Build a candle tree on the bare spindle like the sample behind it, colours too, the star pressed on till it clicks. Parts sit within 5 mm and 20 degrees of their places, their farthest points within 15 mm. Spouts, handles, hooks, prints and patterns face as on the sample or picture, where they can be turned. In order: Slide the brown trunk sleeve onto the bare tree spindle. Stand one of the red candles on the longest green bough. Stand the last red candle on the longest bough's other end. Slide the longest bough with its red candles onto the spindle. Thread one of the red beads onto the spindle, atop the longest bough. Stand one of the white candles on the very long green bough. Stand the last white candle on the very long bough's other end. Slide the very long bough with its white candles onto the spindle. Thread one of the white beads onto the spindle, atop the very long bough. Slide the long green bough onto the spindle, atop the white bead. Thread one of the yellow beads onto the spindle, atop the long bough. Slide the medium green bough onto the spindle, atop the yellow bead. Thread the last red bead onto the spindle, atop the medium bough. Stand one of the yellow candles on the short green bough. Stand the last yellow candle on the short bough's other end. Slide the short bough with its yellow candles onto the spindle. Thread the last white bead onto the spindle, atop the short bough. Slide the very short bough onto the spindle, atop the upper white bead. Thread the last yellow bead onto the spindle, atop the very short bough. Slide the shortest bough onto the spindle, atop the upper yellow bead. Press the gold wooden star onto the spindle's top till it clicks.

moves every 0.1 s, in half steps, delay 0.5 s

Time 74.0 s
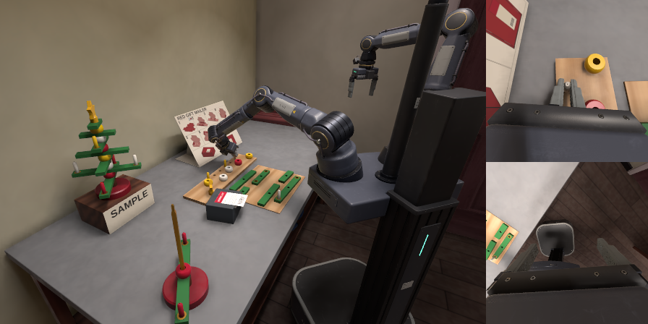C527 R642578568500600500596500528110e692503509 L487660577539574554581500442010e524570524

L555480462500512500500e526458505
L574490450500516500500e532456507
L586496441500518500500e534458507
L594500435500522498500e534460505
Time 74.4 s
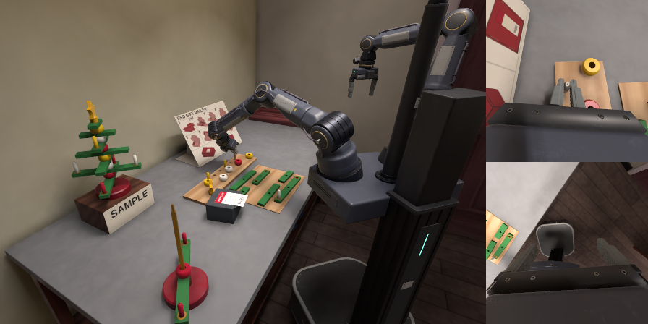C527 R642578568500600500596500528110e692503509 L488653576539575554581500441010e526563524

L596502433500522498500e532464503
L592502435500522500500e530466501
L594504433498522500500e530468501
L596502433498522500500e532470501
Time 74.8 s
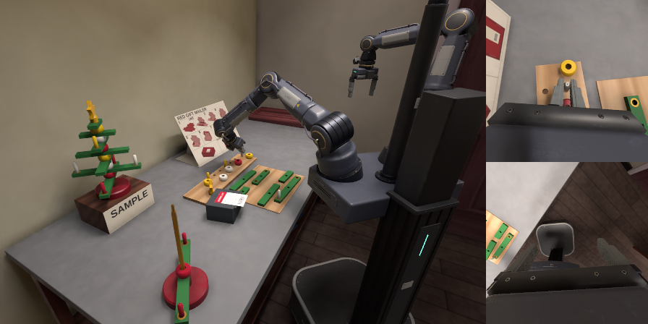C527 R642578568500600500596500528110e692503509 L502650566544574550575501433010e532553525

L594502433500520500500e530476501
L594502433500522500500
L594502433500522498500
L590504435498520498500
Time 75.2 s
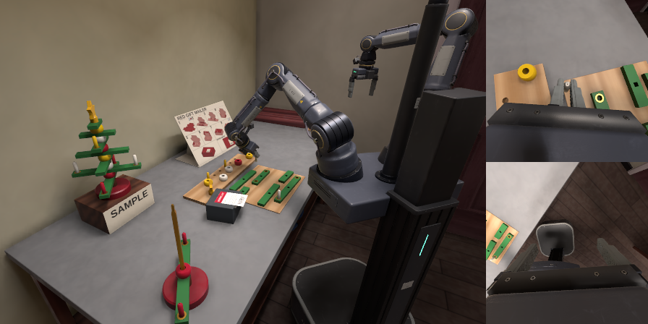C527 R642578568500600500596500528110e692503509 L522651552551574543563500423010e539545525

L582502441500518500500e526488503
L565502454500516500500
L541500469500510500500
L521500483
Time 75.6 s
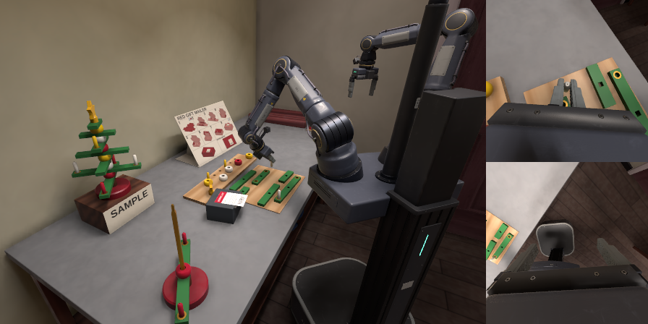C527 R642578568500600500596500528110e692503509 L541652538557574534551500414010e545540524

hold
hold
hold
L516502487
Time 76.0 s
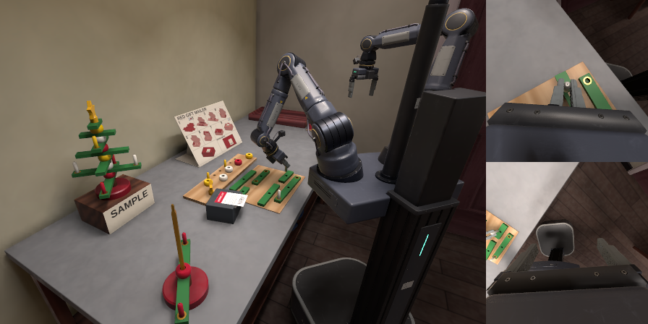C527 R642578568500600500596500528110e692504509 L554652528561574528542500409010e548538525

L533504477
L543504469
L543506469
L529510479
L516516489
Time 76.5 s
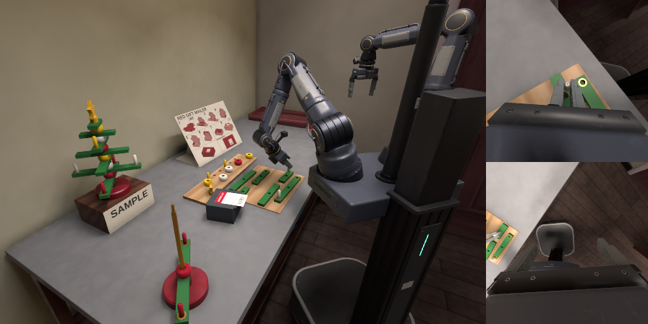C527 R642578568500600500596500528110e692503509 L555653528561574528541500409010e549538525

L506516496
L502518498e500522514
L500520498
L500520498
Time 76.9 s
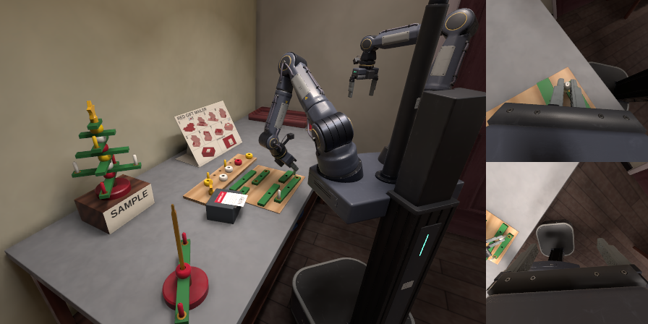C527 R642578568500600500596500528110e692503509 L564654522561574528541500409010e549538525

L500514498
hold
hold
L500504498
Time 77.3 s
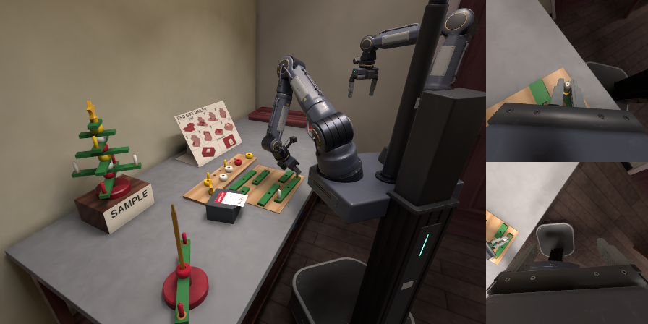C527 R642578568500600500596500528110e692504509 L565658521561574528541500409010e548543528

L500502498498500502514
L500500498
hold
hold
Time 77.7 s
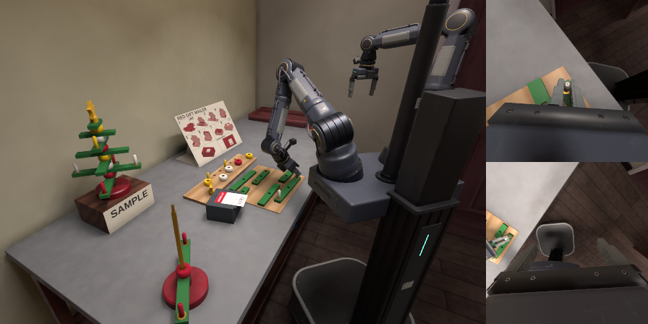C527 R642578568500600500596500528110e692504509 L565659521562574528541500409010e547544528

hold
hold
L500496498
L492484494
L484468491500500500515
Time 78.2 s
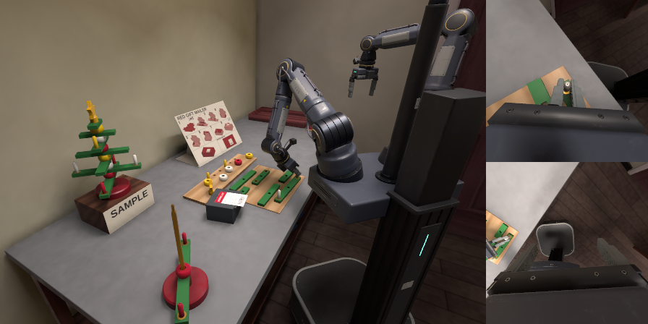C527 R642578568500600500596500528110e692504509 L565659521561574528541500409024e548543528

L475458481500494502500
L471456471498488502500
L471468459498478504500e481472473
L472482451496470506500e473488477
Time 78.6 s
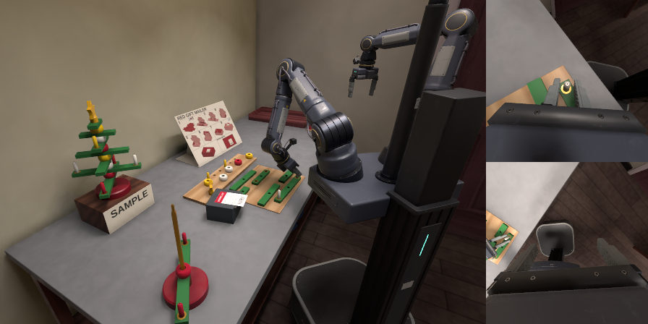C527 R642578568500600500596500528110e692504509 L564658521561574528541500409024e548542527

L472490447496464506500e463496477
L472492447496462506500
L474492447494464506500
L476492447494466504500
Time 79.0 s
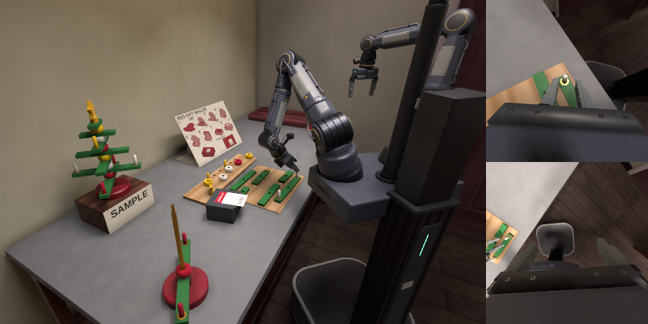C527 R642578568500600500596500528110e692503509 L558650515557576532549500413039e546534521

L476500447494466504500
L476510451494468504500
L485524466496480502500
L493530484498492502500
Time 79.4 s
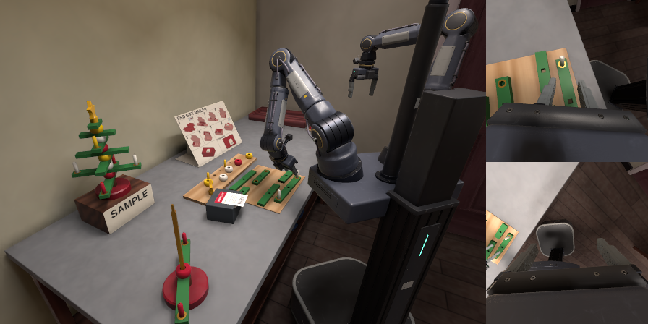C527 R642578568500600500596500528110e692503509 L552648505543579543570500429039e537533516

L500522496500498500500
hold
hold
hold
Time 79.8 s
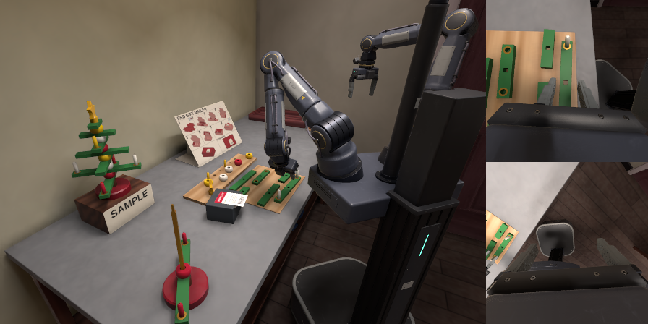C527 R642578568500600500596500528110e692503509 L548650495531582548584500446039e527538512

L500518500e494528514
L500538500
L502546500
L502542500
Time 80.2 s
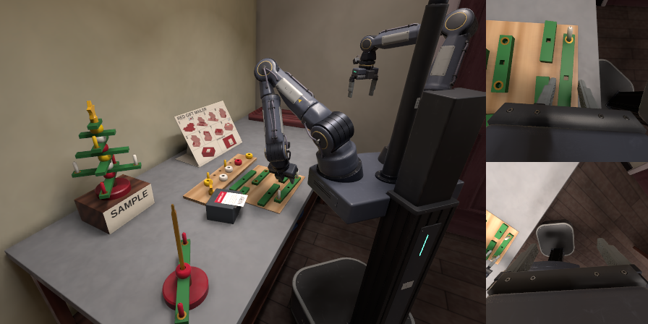C527 R642578568500600500596500528110e692503509 L547653495531582549584500446039e524542512

L502536498
L500532498
L500520498
hold
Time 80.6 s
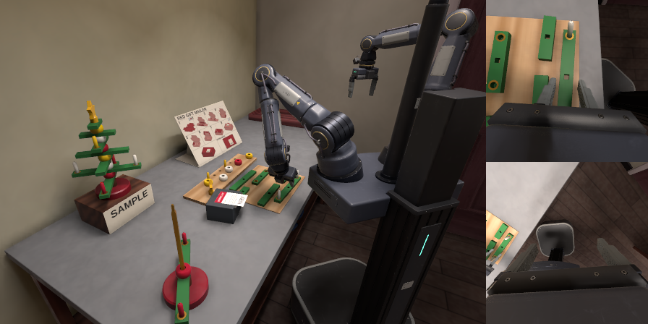C527 R642578568500600500596500528110e692503509 L547659495531582548584500446039e522550515

hold
L500498498500498502460
hold
L502498498500500500500
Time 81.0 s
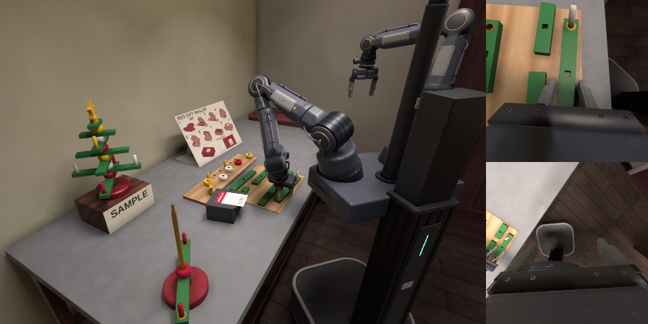C527 R642578568500600500596500528110e692503509 L548666495531582548584500446039e519558516

hold
hold
hold
hold
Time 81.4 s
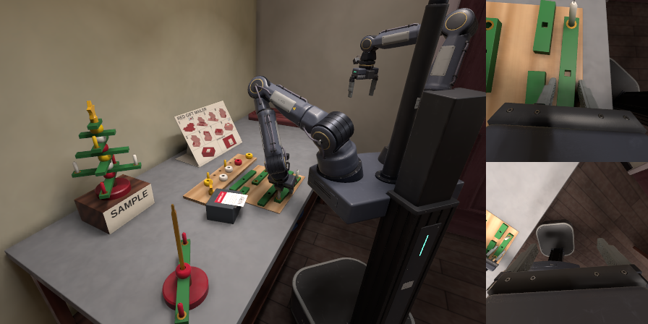C527 R642578568500600500596500528110e692503509 L547666495530582549585500447039e518558516

hold
L500478498
L496458502500498500500
L475450517500488500500
L447454534500478500500e536422487
L424470549500470500500e536438491
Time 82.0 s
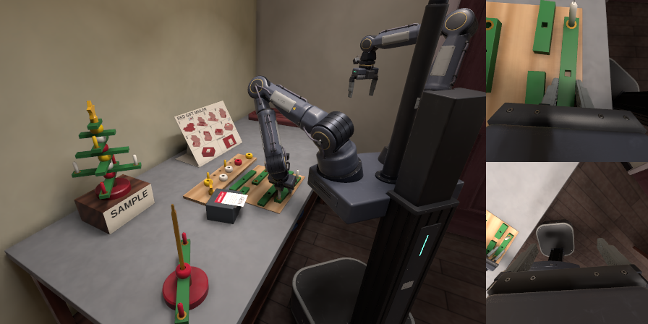C527 R642578568500600500596500528110e692503509 L547666495531582549585500447029e518558516

L408486557500464500500
L408492549502460500500
L415488529502460500500
L424480502500460502500
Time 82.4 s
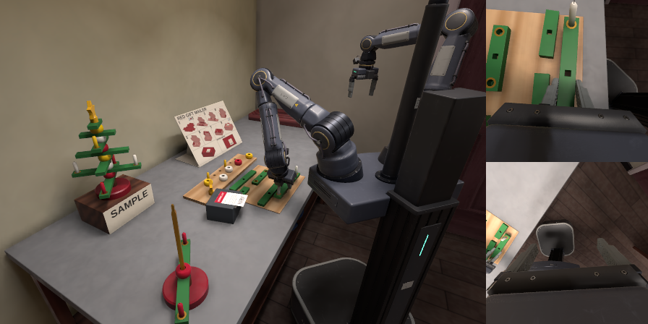C527 R642578568500600500596500528110e692503509 L544658497528582550587500451029e523545513

L431472478500458502500e497476474
L444464450500458500500
L454458427500460500500
L457454411500462500500
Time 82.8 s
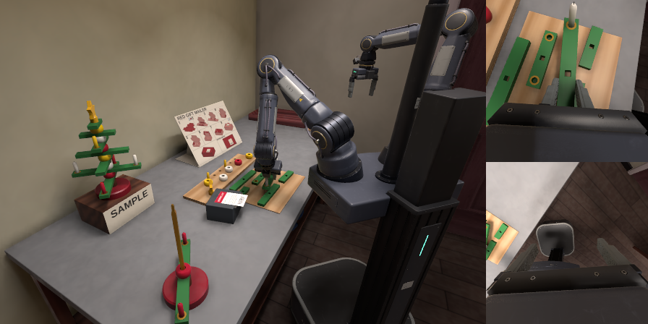C527 R642578568500600500596500528110e692503509 L526655508515582556597500475029e527537511

L463452405500462500500
L463452403500462500500e494466442
L463450399500460500500e500468444
L463450401500460500500e504470448
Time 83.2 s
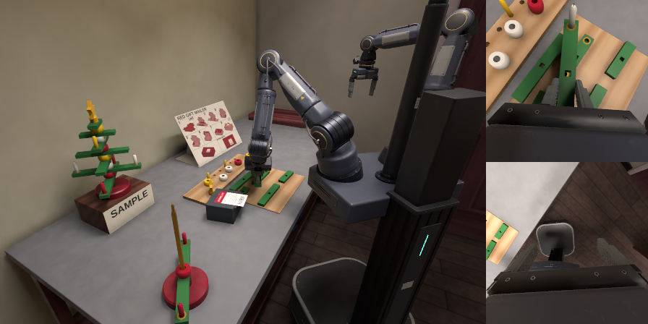C527 R642578568500600500596500528110e692503509 L512649502497582557600500505029e525531503

L463450401500460502500e508470452
L463450399500460502500e509472456
L465452401500462500500e511478462
L463450399500460500500e509482466
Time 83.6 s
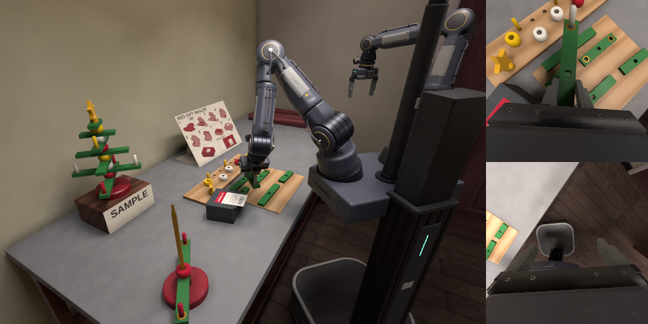C527 R642578568500600500596500528110e692503509 L503639482482582554595500533029e523524490

L463450399500460500500e507486472
L465450399500460500500e503490476
L465450399500462500500e499494480
L465450397498460502500e495498482
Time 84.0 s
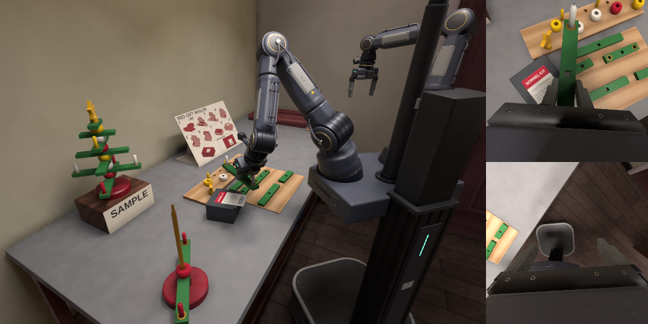C527 R642578568500600500596500528110e692504509 L495628462466582547581500559029e525518480

L465450397498460502500e491502482
L465450399500460500500e487506482
L465450399500462500500e485510480
L467450397500460500500e481512481
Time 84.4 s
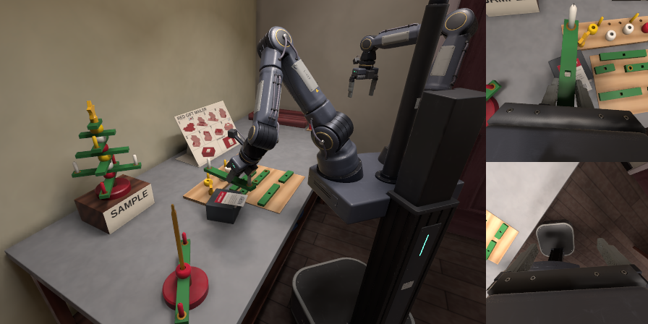C527 R642578568500600500596500528110e692503509 L487618441455582535561499579029e526516475

L469452399500460502500e479514481
L467450397500460502500e475518479
L469450397498460500500e471522477
L471452401498462500500e471524475
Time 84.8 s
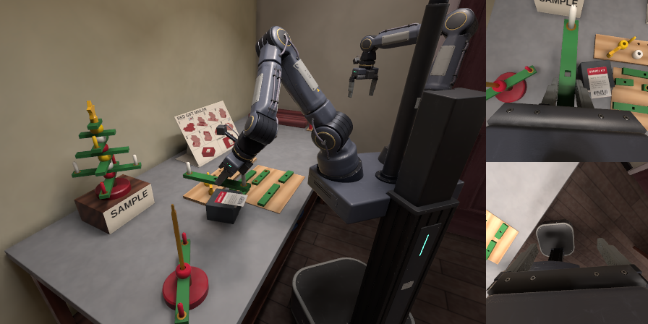C527 R642578568500600500596500528110e692503509 L479608420447582521536500593029e523517471

L471454407500464502500e471526473
L478464427500472502500
L486476452500482500500
L495486476498490500500
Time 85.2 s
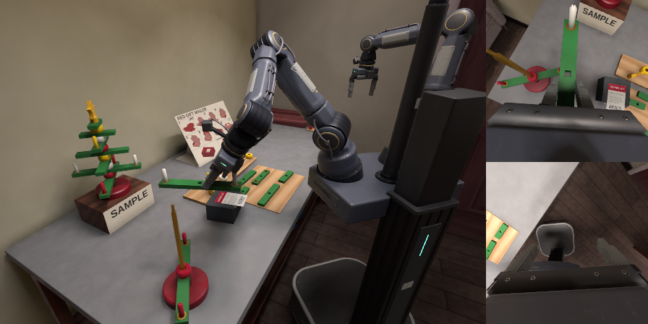C527 R642578568500600500596500528110e692503509 L471598399443582505508499600029e518521466

hold
hold
hold
hold
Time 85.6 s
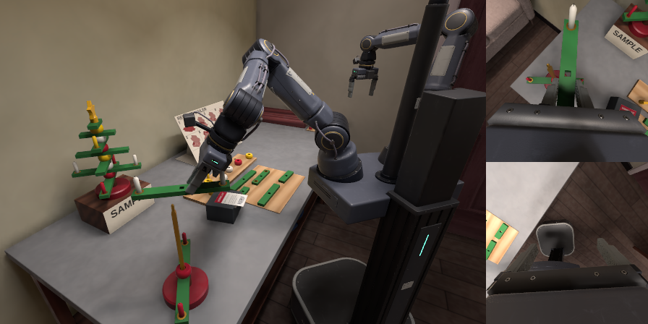C527 R642578568500600500596500528110e692504509 L465590382444582492486500599029e513525461

hold
L504498500
hold
L504498500
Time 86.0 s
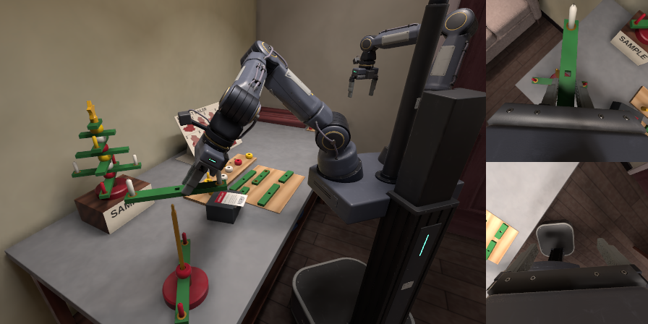C527 R642578568500600500596500528110e692504509 L465589380444582490483500598029e512526461

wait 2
L497500482
L491506464
L489516464
L491524474
L498528488500500502500
L502532496
L504540500e484520497
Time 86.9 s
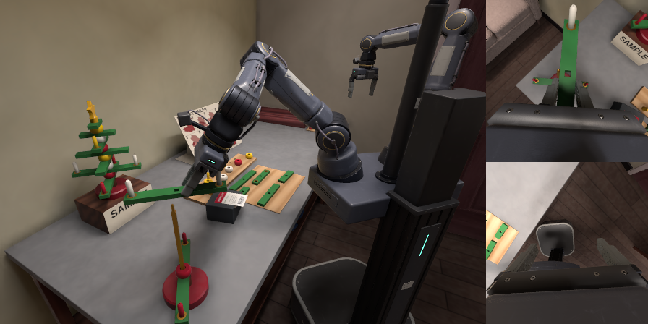C527 R642578568500600500596500528110e692504509 L464589377444582490483501598029e511527458

L502550500e480526497
L502570500e478534493
L502592500e474542487
L502606500e469552485
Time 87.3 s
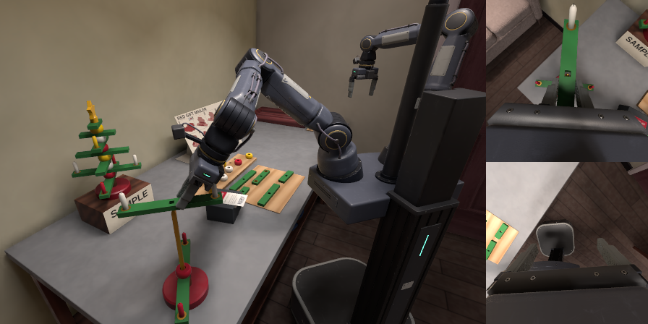C527 R642578568500600500596500528110e692504509 L463595373444582490483500598029e508531454

L502608500e469558483
L502610500e471564481
L502604498e473564481
L502592500
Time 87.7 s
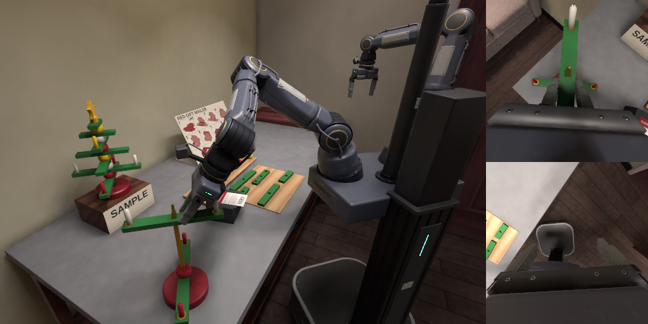C527 R642578568500600500596500528110e692503509 L462610373444582490483500598029e503538453

L502570500
L502544500
L502528500500500500510
L502512500
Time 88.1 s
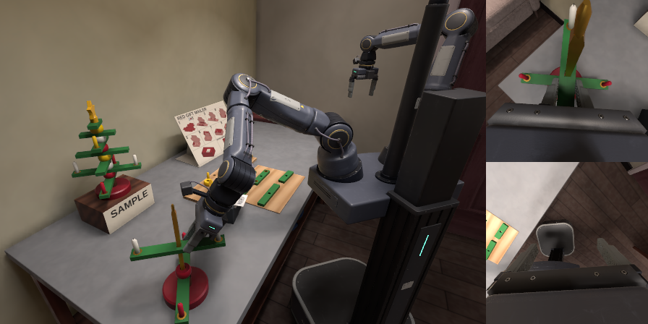C527 R642578568500600500596500528110e692504509 L462633373444582490483500598029e497551449

hold
hold
hold
hold
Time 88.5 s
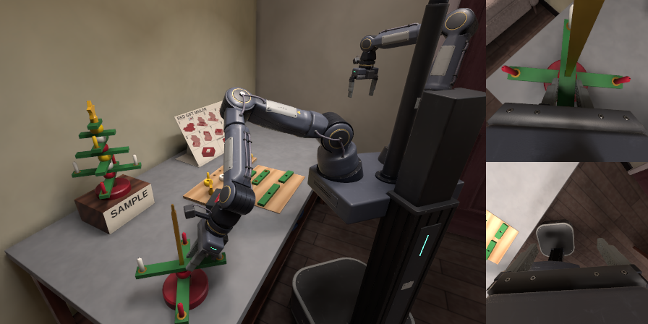C527 R642578568500600500596500528110e692503509 L462644373443582490483500598029e495557447

hold
hold
L516482501
L528468505500500500513
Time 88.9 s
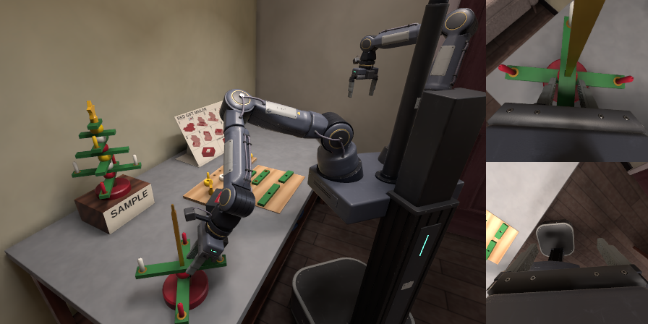C527 R642578568500600500596500528110e692503509 L462645373444582490483500598039e495558447

L536456513500502500500e510466514
L539454525500504500500e513462520
L530460553500510502500e515456534
L517470581500518502500e517452545
L505480604500524502500e520452555
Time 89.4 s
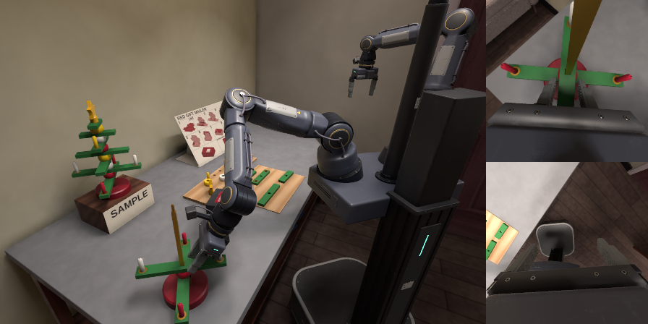C527 R642578568500600500596500528110e692503509 L465642374444582490483500598039e496555447

L502484614500526504500e524452559
L500488618502526504500e528454559
L502488616502526502500e532456555
L500490618500528502500e536456553
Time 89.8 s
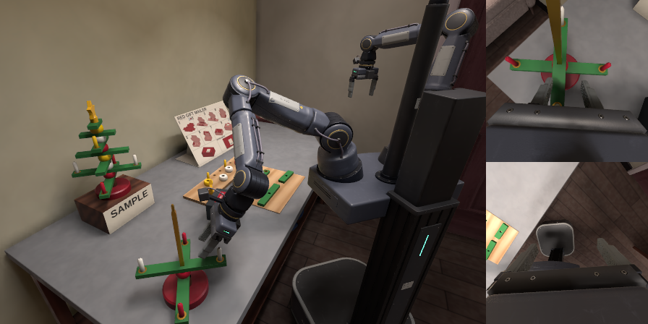C527 R642578568500600500596500528110e692503509 L471634384442581494490500599052e499546454

L502492616500528504500e538460549
L502498618502528504500e538466547
L502500616502526504500e535472545
L500504618502528504500e531476545
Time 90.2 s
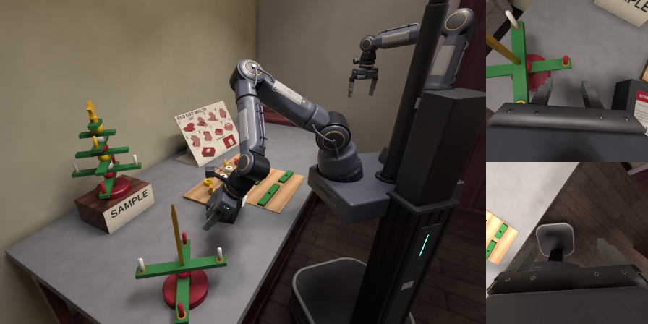C527 R642578568500600500596500528110e692503509 L471631409441580505508500600052e505536467

L502506618502528502500e529482543
L502512614502526502500e525490543
L502514612502526504500e523496543
L504516614502526504500e521502543
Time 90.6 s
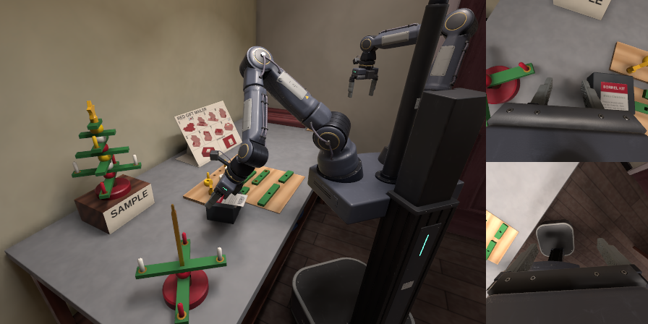C527 R642578568500600500596500528110e692504509 L471631433441579517528500596052e513528477

L504518618502528504500e519506545
L504518614502526502500e517508545
L502520612502526502500e517512545
L502518614504526502500e517514545
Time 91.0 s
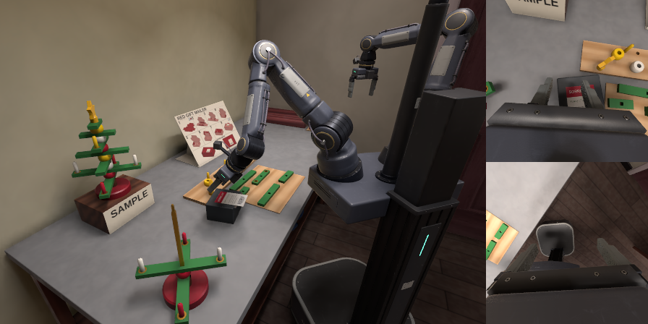C527 R642578568500600500596500528110e692503509 L472633457443577529546500589052e519526486

L504518612504526502500
L504518612502526504500
L506520614502528504500
L506526608502526502500
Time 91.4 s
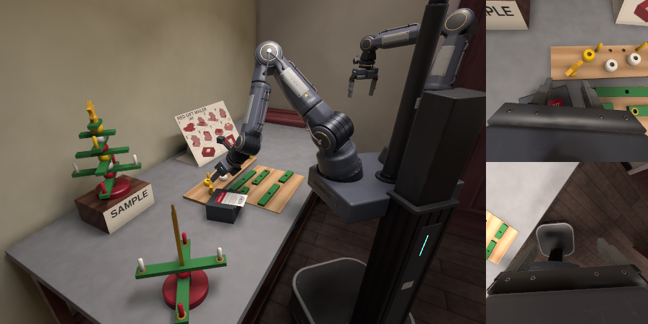C527 R642578568500600500596500528110e692503509 L472638482449576540562500578052e523527496

L503532594504522502500e505538544
L502538562502514502500
L503536526502506500500
L502520502
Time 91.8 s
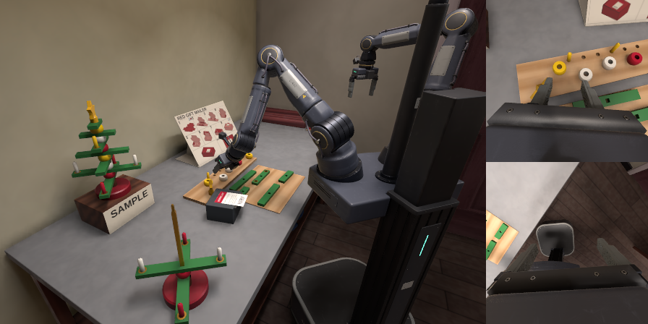C527 R642578568500600500596500528110e692503509 L473642506456574551576500565052e527531504

L502506496
hold
hold
hold
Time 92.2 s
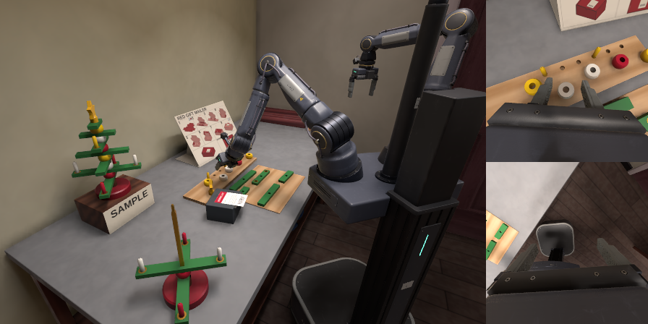C527 R642578568500600500596500528110e692503509 L474650520462573556582500557052e526539512

hold
L500498498
hold
L500498498
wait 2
L500516500
L500534500
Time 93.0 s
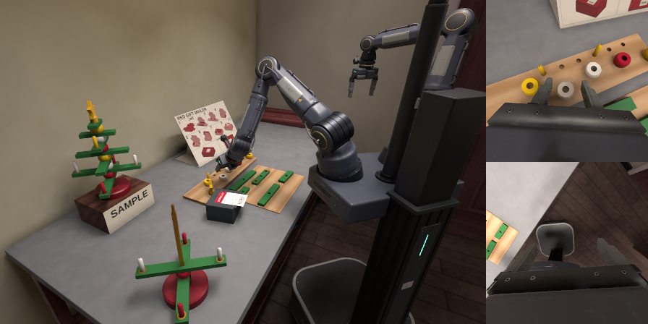C527 R642578568500600500596500528110e692503509 L474651520462573556582500557052e526540512

L500544500
L500542500
L500536498
L502530500
L502516498
hold
